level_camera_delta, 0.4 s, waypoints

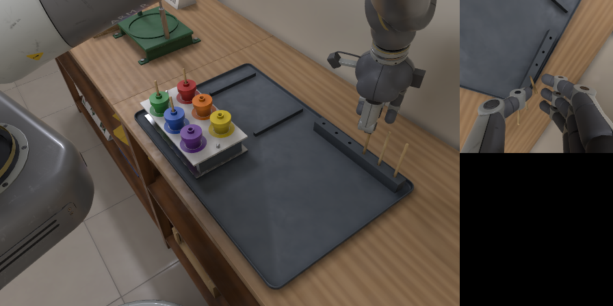R 266 545 597, 10 98 17, 49 -20 85, 16, tips 0 -20 176, 30 18 178, 0 19 178, -30 18 178. Camera 690, -4 73 68, 100 6 0

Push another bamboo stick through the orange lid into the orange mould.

R500511500500500500500t500500500i500499500m500500501r500499500
